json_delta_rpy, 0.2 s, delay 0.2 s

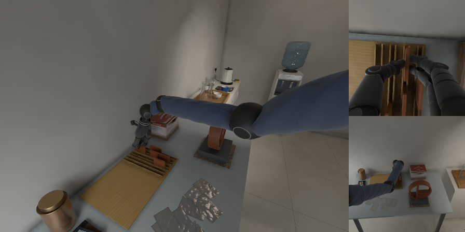R 810 -887 68, 27 -13 -95, -36 -93 2, 4, tips 0 -14 176, 15 14 177, -15 13 178. Base. Camera 509 -146 657, 11 -89 -45, -99 -12 0

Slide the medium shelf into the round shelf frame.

{"arm": {"position": {"x": -8.2, "y": 1.9, "z": 31.5}, "rotation": {"roll": -0.8, "pitch": -1.8, "yaw": 2.9}, "grip": 0.00}}
